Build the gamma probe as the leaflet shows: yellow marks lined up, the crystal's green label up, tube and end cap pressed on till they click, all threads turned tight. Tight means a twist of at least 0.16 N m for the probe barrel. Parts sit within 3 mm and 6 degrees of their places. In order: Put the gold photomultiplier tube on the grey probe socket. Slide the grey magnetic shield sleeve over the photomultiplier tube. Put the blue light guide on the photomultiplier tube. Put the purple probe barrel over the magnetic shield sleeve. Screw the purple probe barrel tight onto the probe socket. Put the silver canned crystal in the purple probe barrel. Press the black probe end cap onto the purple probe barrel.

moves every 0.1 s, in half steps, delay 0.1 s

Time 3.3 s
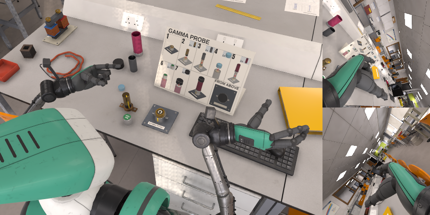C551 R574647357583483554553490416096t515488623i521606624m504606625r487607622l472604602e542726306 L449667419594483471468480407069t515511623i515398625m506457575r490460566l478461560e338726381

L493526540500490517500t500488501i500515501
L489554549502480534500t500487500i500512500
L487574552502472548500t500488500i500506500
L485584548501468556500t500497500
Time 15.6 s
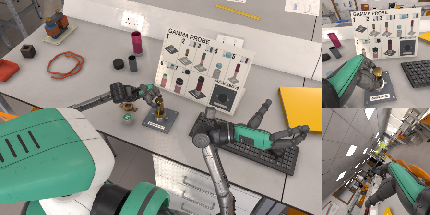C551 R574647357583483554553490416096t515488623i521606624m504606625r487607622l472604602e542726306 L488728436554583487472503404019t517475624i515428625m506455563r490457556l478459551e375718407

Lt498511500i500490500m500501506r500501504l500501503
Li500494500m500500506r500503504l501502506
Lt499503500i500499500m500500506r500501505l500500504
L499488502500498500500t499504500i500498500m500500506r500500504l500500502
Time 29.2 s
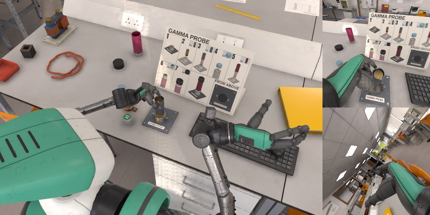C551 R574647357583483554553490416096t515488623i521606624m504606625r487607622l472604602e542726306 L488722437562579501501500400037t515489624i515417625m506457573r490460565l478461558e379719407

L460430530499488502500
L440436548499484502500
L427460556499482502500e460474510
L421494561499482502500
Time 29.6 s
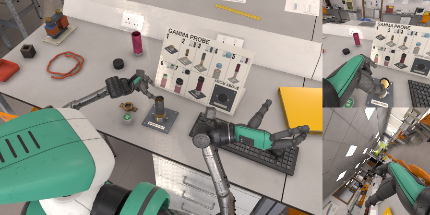C551 R574647357583483554553490416096t515488623i521606624m504606625r487607622l472604602e542726306 L479710444561579506510500400038t515490625i515417625m506457574r490460566l478461559e376714409

L421520561499482502500
L422540559500484503500
L426550557500484503500
L426554557500484503500
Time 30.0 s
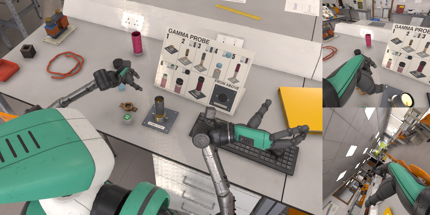C551 R574647357583483554553490416096t515488623i521606624m504606625r487607622l472604602e542726306 L463715456559580513521500402038t515490625i515417625m506457574r490460566l478461559e364715406

L427554556499482502500e448502479
L426556557499484502500e451498479
L427556556500484503500e457498481
L429556557500484503500
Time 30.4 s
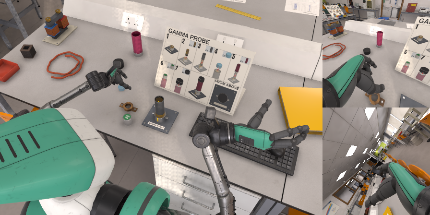C551 R574647357583483554553490416096t515488623i521606624m504606625r487607622l472604602e542726306 L449726468556581518532499405038t515490625i515417625m506457574r490460566l478461559e354715402

L431556556500484503500
L442554552499484502500
L457554545499486502500
L478546533499490502500
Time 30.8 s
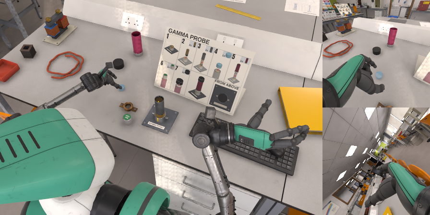C551 R574647357583483554553490416096t515488623i521606624m504606625r487607622l472604602e542726306 L436737479553582524542499409038t515490625i515417625m506457574r490460566l478461559e350717399

L496538522500494503500
L505522511502496501500
L505510504
hold
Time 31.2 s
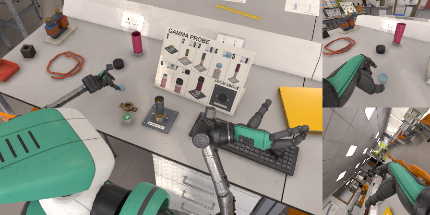C551 R574647357583483554553490416096t515488623i521606624m504606625r487607622l472604602e542726306 L435744483551582526546500411038t515490625i515417625m506457574r490460566l478461559e352719399

hold
hold
L506510502t500499500i500501500
L512522504t500496500i500505500
L518532506
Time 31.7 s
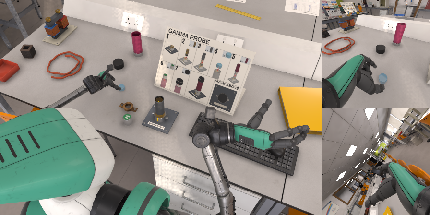C551 R574647357583483554553490416096t515488623i521606624m504606625r487607622l472604602e542726306 L435745484551582526546500411038t515490625i515417625m506457574r490460566l478461559e353719399

L520532507t500496500i500505500
L515526506t500496500i500503500
L512518504t500501500i500501500e510502503
L505508504t500496499i500506499m500500499r500500499l501500499
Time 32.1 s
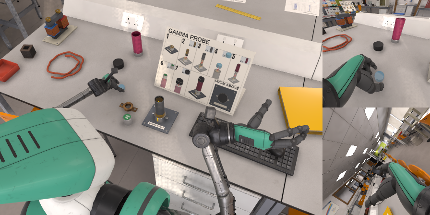C551 R574647357583483554553490416096t515488623i521606624m504606625r487607622l472604602e542726306 L439751485551582526546500411030t515485625i515423625m506457574r490460566l478461559e357721399

L502502501t500498500i500501500m500500501r500501500l501500500
Lt500497500i500503500m500500501
Lt499500500i500498500l500500501
hold
L500500500t500495500i500504500r500499500
Lt500495500i500504500
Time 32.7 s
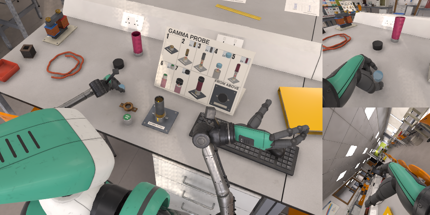C551 R574647357583483554553490416096t515488623i521606624m504606625r487607622l472604602e542726306 L439752485551582526546500411027t515482624i515425625m506457574r490460566l479461560e357721400

Lt500495500i500504500
Lt500496500i500504500
Lt500496500i500504500
Lt500496500i500504500
Lt500498499i500502499
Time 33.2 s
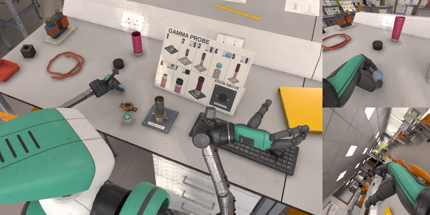C551 R574647357583483554553490416096t515488623i521606624m504606625r487607622l472604602e542726306 L439752485551582526546500411017t515476625i515430625m506457574r490460566l479461560e357721400

Lt501493498i501507498m500500498r500500498l500500498
Lt501488497i502512497m500500497r500500497
Lm500500497r500500497l501500497
Lm500500497r500500497
Lm500500497r500500497l501499498
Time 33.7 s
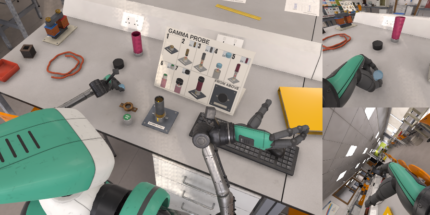C551 R574647357583483554553490416096t515488623i521606624m504606625r487607622l472604602e542726306 L439752485551582526546500411016t515475624i516432625m507457571r490460563l479461557e357721400

Lm500500497r500500497l500500498
Lm500500497r500500497l500500498
hold
Lm500500497r500499497l500499498
hold
Lm500500497l500499498
Lm500499498r499499499l500499498
L501496498
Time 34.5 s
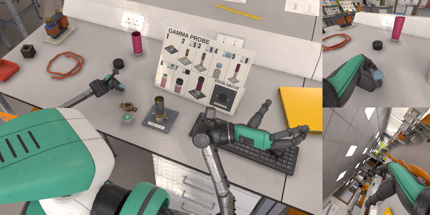C551 R574647357583483554553490416096t515488623i521606624m504606625r487607622l472604602e542726306 L440752485551582526546500411016t515475624i516432625m507456564r490459557l478459552e357721400

L509482491500504500500
L517464483500508500500t502488498m500499499r500499499
L536446467500512500500
L553438452500518500500
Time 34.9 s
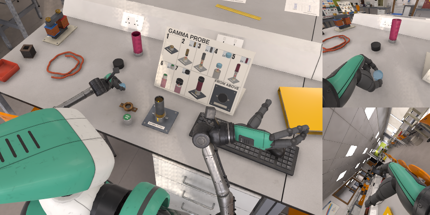C551 R574647357583483554553490416096t515488623i521606624m504606625r487607622l472604602e542726306 L442748483552582524543500410016t515475624i516432625m507455563r490458556l478458551e357721400

L565436441500522500500
L566438440500522500500e520488517
L568440438500522500500e524488518
L566440440498522499500e530488517
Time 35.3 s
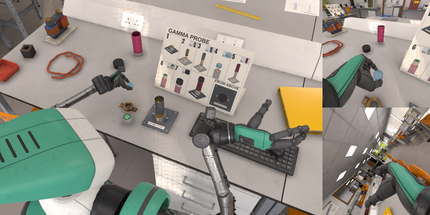C551 R574647357583483554553490416096t515488623i521606624m504606625r487607622l472604602e542726306 L456734470555582516528500404016t516475624i516431625m507455562r490457556l478458551e361718403

L568440441498522499500e537490517
L566440440500522500500e541488518
L568442438500522500500e546488519
L565440441500520500500e549484518
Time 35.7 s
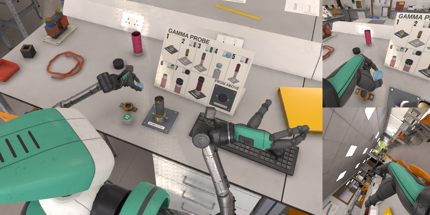C551 R574647357583483554553490416096t515488623i521606624m504606625r487607622l472604602e542726306 L468723459557582509515500401016t516475624i516431625m507455562r490457556l478458551e367717406

L559448446500518500500
L549454457500516500500
L536468467500512500500
L525476476500510500500
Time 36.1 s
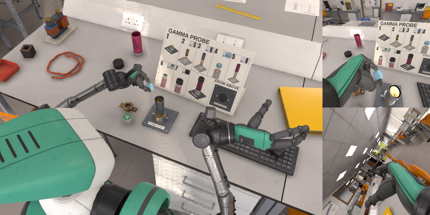C551 R574647357583483554553490416096t515488623i521606624m504606625r487607622l472604602e542726306 L479713449557582502503500400016t516475624i516431625m507455562r490457556l478458551e376714409

L514486488
hold
L500500500
hold
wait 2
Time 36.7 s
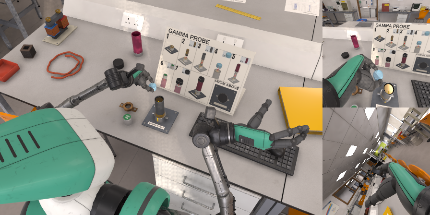C551 R574647357583483554553490416096t515488623i521606624m504606625r487607622l472604602e542726306 L481711446557582500500500400016t516475624i516431625m507455562r490457556l478458551e379713410

L509502484
L521506468
L530512460
L530514460
L524518468
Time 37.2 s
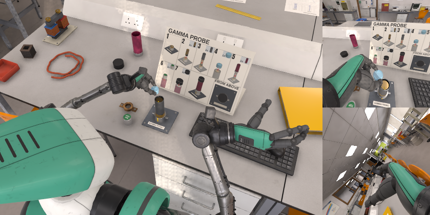C551 R574647357583483554553490416096t515488623i521606624m504606625r487607622l472604602e542726306 L485712441557582500500500400016t516475624i516431625m507455562r490457556l478458551e382714409

L515518476
L508514489
L504510495500498500500
L501510498500486500500e509498501
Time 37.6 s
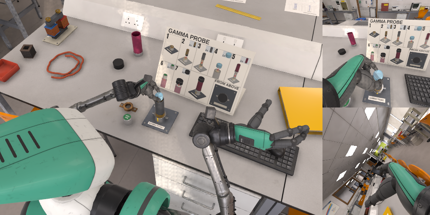C551 R574647357583483554553490416096t515488623i521606624m504606625r487607622l472604602e542726306 L488716436557582501500500400016t516475624i516431625m507455562r490457556l478458551e384716408

L500510497500474500500
L501510496500466500500
L501510496500466500500
L500506497499476502500
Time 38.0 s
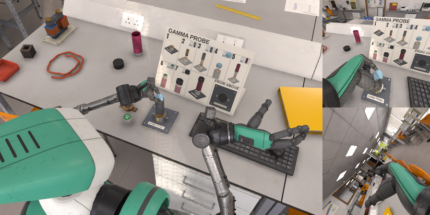C551 R574647357583483554553490416096t515488623i521606624m504606625r487607622l472604602e542726306 L488718436557582509515500401016t516475624i516431625m507455562r490457556l478458551e388717408

hold
L500502500
L500502500
hold
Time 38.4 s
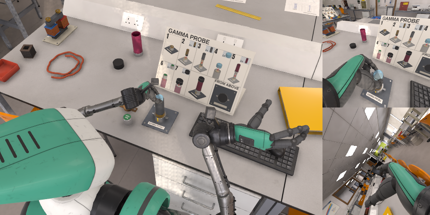C551 R574647357583483554553490416096t515488623i521606624m504606625r487607622l472604602e542726306 L488719436555582514525500403016t516474624i516431625m507455562r490457556l478458551e391717408

L500502500501500498500t500494499i500506499
Lt499500500i499500500
L500502500500500497500t500501500i500499500
L500502500500500497500t500501500i500498500
Lt500502500i501498500
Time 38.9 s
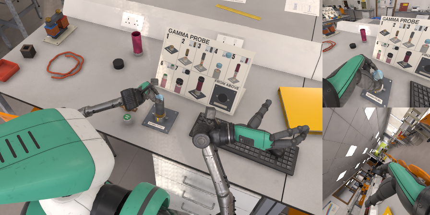C551 R574647357583483554553490416096t515488623i521606624m504606625r487607622l472604602e542726306 L488719436556582515525500403018t516476625i515430625m507455562r490457556l478458551e391717407

Lt500503500i500497500
L500500500t500511500i500491500m500501504r500500503l500500502
Lt499509500m500502507r500501504l500501503
Lt499505500i499496500m500502507r500503504l501502506
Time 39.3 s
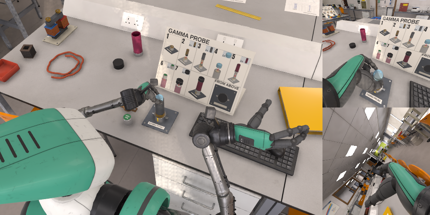C551 R574647357583483554553490416096t515488623i521606624m504606625r487607622l472604602e542726306 L488719436557581515525500403029t516483625i516423625m507456565r490458558l478459552e390718407

L499496502m500500506r500501505
L500482507m500500505r500501505l500500503
L502464521r500500504l500500502
L503454550l500500502
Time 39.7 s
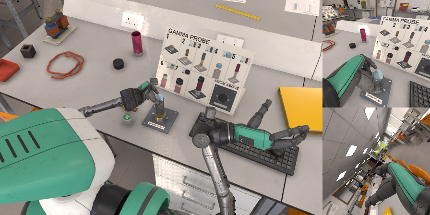C551 R574647357583483554553490416096t515488623i521606624m504606625r487607622l472604602e542726306 L488717437557581515525500403032t515486625i515421625m507457573r490460564l478460557e391716408

L505458578499498502500e513462517
L505474588r500500501
L504492582500498503500l500501501
L502514561
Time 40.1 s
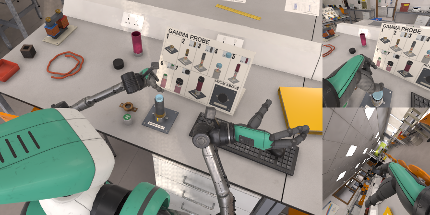C551 R574647357583483554553490416096t515488623i521606624m504606625r487607622l472604602e542726306 L489710450556582515526499403032t515486625i515421625m507457574r490460566l478460559e393711410

L503522540
L501518518
L501508506
L498502499500498500500
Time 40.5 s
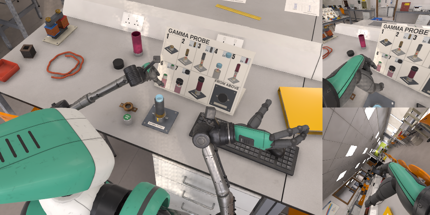C551 R574647357583483554553490416096t515488623i521606624m504606625r487607622l472604602e542726306 L490713459555582515526500404032t515486625i515421625m507457574r490460566l478461560e394710410

hold
hold
B501502497
B503507487
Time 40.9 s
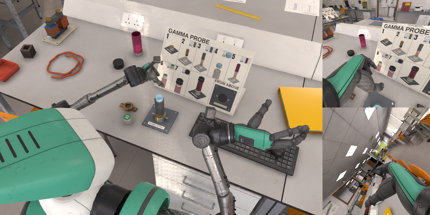C551 R574647357583483554553490416096t515488623i521606624m504606625r487607622l472604602e542726306 L490714459555582515527500404032t515486625i515421625m507457574r490460566l478461560e394710410

L499500502 B507514472
B510521457
B514527445
B517532434
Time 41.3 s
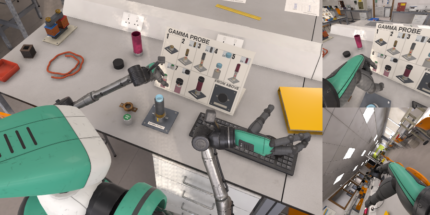C551 R573647349587483546545490411096t515488623i521606624m504606625r487607622l472604602e535726300 L498714458556582511519500402032t515486625i515421625m507457574r490460566l478461560e399710420

B520536426
B520539421
B521539420
B521538421
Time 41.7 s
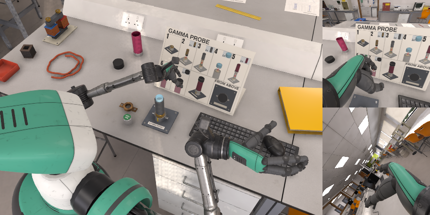C551 R569647335594483530529490405096t515488623i521606624m504606625r487607622l472604602e524726294 L514714456557582501501500400032t515486625i515421625m507457574r490460566l478461560e409710434

B520536426
B517532435
B513527446
B510520459
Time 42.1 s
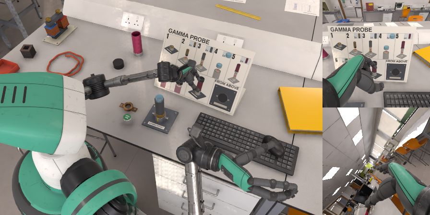C551 R560647319598483509507489401096t515488623i521606624m504606625r487607622l472604602e506726288 L533714449556582488479500402032t515486625i515421625m507457574r490460566l478461560e427710451

B506514473
hold
hold
hold
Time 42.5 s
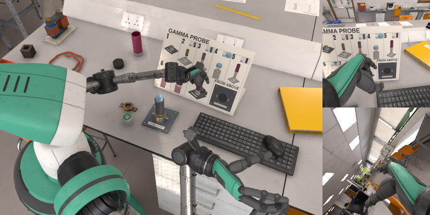C551 R556647314599483502500489401096t515488623i521606624m504606625r487607622l472604602e502726287 L539714446555582484473500404032t515486625i515421625m507457574r490460566l478461560e431710454

hold
hold
L498496503i500499500
L492480511500500503500t500506500i500494500
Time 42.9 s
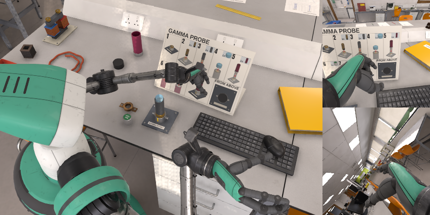C551 R557647314599483502501490401096t515488623i521606624m504606625r487607622l472604602e502726288 L538714445555582484473500404032t515486625i515421625m507457574r490460566l478461560e431710454

L483460523502500504500t500512500i500488500
L473434537502502507500
L463416550503502510500
L458404558503502512500
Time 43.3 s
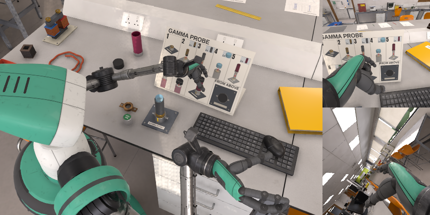C551 R557647314599483502501490401096t515488623i521606624m504606625r487607622l472604602e503726288 L535707449552584485473500404047t515496625i515411625m507457574r490460566l478461560e431707456

L455406561503502512500e490442527
L451414563503502512500
L448420568505502511500
L445432576505502511500
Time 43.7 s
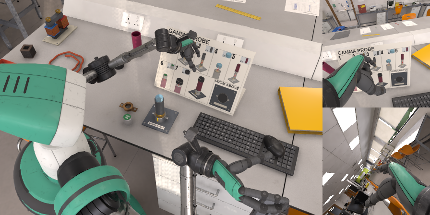C551 R557647314599483502501490401096t515488623i521606624m504606625r487607622l472604602e502726287 L525687463544589487471500404050t515498625i515409625m507457574r490460566l478461560e428694462

L440440582503502512500
L436458587503502512500
L434468590503502512500
L433482592505502511500e450480528
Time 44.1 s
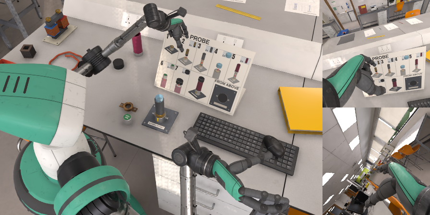C551 R557647314599483502501490401096t515488623i521606624m504606625r487607622l472604602e502726287 L514677477538592488470500405050t515498625i515409625m507457574r490460566l478461560e424689466

L431486591505502511500
L430488592505502511500
L430488592505502511500
L432488594505502511500
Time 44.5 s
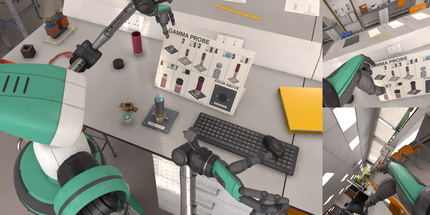C551 R556647314598483502501490401096t515488623i521606624m504606625r487607622l472604602e502726287 L501674496530595490468500405050t515498625i515409625m507457574r490460566l478461560e414686471

L432490594505500511500
L432492594505500511500
L432498594505502514500
L433512592505502514500
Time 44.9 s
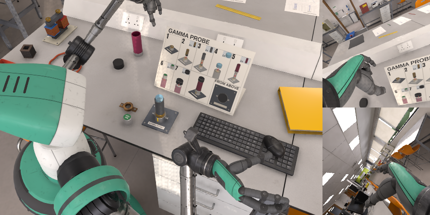C551 R557647314599483502501490401096t515488623i521606624m504606625r487607622l472604602e502726287 L487672515523597492467500405050t515498625i515409625m507457574r490460566l478461560e407682474

L435528589506502512500
L438548581506502512500
L442564576506500512500e461514509
L449578569505500511500e461522506
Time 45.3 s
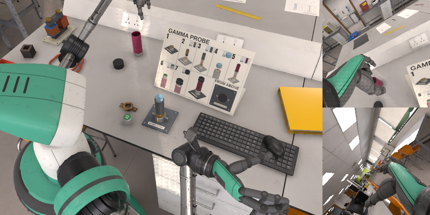C551 R557647314599483502501490401096t515488623i521606624m504606625r487607622l472604602e502726287 L473677533514599495465500406050t515498625i515409625m507457574r490460566l478461560e402682475

L455586561505502511500e465528504
L460592555505502511500e470530503
L463594550505502511500e472528502
L469586542503500510500
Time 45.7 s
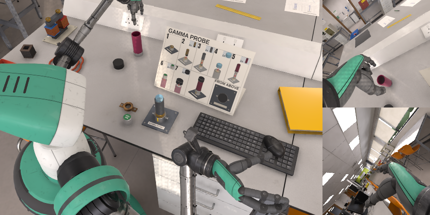C551 R557647314599483502501490401096t515488623i521606624m504606625r487607622l472604602e503726288 L463697547505600498464500407050t515498625i515409625m507457574r490460566l478461560e393688476

L476574532504500508500
L486556519
L493542510502500504500
L498522503
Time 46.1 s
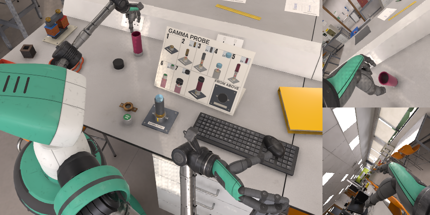C551 R557647314599483502501490401096t515488623i521606624m504606625r487607622l472604602e503726288 L459710553501600500464500407050t515498625i515409625m507457574r490460566l478461560e391691476

hold
hold
hold
hold
hold
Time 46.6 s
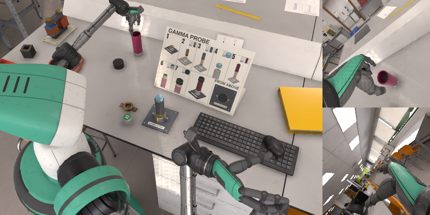C551 R557647314599483502501490401096t515488623i521606624m504606625r487607622l472604602e503726288 L458713553500600500464500407050t515498625i515409625m507457574r490460566l478461560e391692475

hold
L503498500
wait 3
L500510500t500498500i501504500
L501520498t500496500i501506500
